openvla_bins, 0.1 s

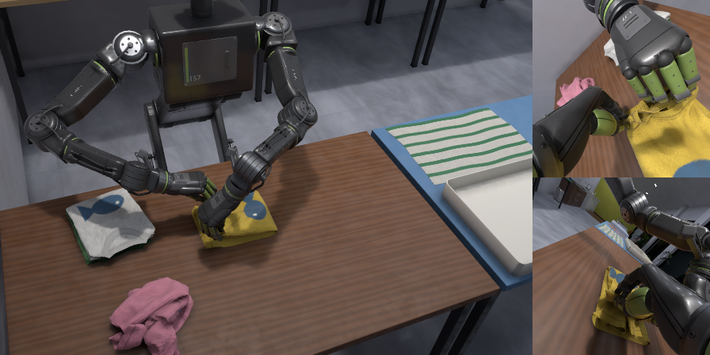R -170 58 1513, 35 61 72, 89 -45 -5, 0, tips 16 42 123, 21 57 125, 5 57 125, -13 52 122, -28 54 110. L -130 135 1433, 5 70 71, 93 -28 21, 0, tips 15 -37 126, 21 -52 126, 4 -52 126, -12 -47 122, -28 -49 110. Base. Camera 1138, 6 -73 -68

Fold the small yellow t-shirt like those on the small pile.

129 128 128 128 128 128 1 128 128 128 128 128 128 128 128 128 128 128 128 128 128 128 128 128 128 128 128 128 0 128 128 128 128 128 128 128 128 128 128 128 128 128 128 128 128 128 128
